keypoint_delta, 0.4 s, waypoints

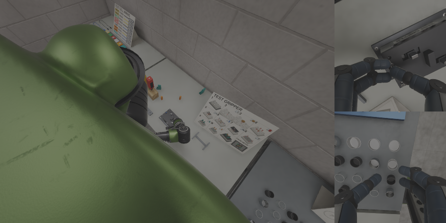R 619 710 -433, 0 100 0, -63 0 -78, 30, tips 0 -24 146, 12 23 146, -12 23 146. L 67 812 259, -4 98 17, -20 -18 96, 0, tips 0 8 129, 12 -9 131, -12 -4 129. Base. Camera 889, 0 90 43, 100 0 0

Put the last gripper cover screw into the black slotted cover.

R500500500503500503497500496t500500500i500501500m500501500 L501503492494495514493498515t500498498i500505497m500499500 B501500500
